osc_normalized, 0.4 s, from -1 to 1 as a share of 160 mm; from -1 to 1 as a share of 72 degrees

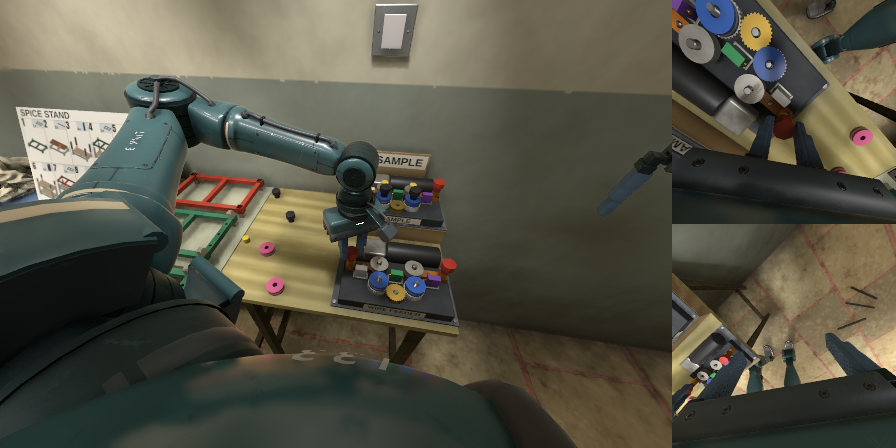R 546 -194 263, 0 0 -100, 0 -100 0, 110. L 373 202 93, 0 0 -100, -83 56 0, 28. Base. Camera 96 48 479, 59 42 -69, 58 -81 0

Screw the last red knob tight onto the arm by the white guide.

[0.000, 0.000, 0.000, 0.000, 0.000, 0.000, -1.00, 0.000, 0.000, 0.000, 0.000, 0.000, -0.662, 0.60, 0.000, 0.000, 0.000]
